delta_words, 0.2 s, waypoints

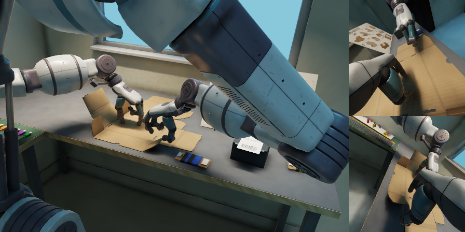R -33 535 899, -8 99 6, -81 -10 58, 27, tips 25 25 132, 25 91 135, 9 55 93. L -158 552 1049, 1 100 1, -98 1 20, 32, tips 21 -21 153, 21 -93 154, 8 -55 93. Base. Camera 575, 2 44 90, 100 -5 0

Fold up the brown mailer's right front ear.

R left 24 up 14 away 12 tipaway 0 close 8t501507498i500499500m500500499 L down 20 near 1 tipaway 0 open 1t499496501i499492501m500500501 B500500500
